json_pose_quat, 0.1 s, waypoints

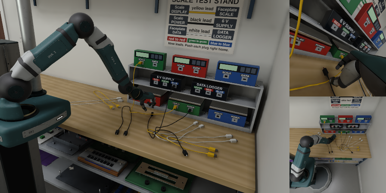R 358 569 69, 4 33 -94, 61 74 28, 18, tips 15 24 124, 15 70 125, 6 44 74. Base. Camera 798 -456 584, -39 84 -37, 90 44 5
{"arm": {"position": [0.358, 0.569, 0.069], "rotation": [0.034, -0.321, -0.932, -0.163], "gripper": 0.018, "thumb": [0.015, 0.024, 0.124], "index": [0.015, 0.070, 0.125], "middle": [0.006, 0.044, 0.074]}, "base": [0.000, 0.000, 0.000]}

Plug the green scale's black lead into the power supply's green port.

{"arm": {"position": [0.362, 0.580, 0.046], "rotation": [0.229, -0.484, -0.808, -0.247], "gripper": 0.017, "thumb": [0.016, 0.025, 0.124], "index": [0.015, 0.070, 0.126], "middle": [0.006, 0.043, 0.073]}, "base": [-0.001, 0.000, 0.000]}
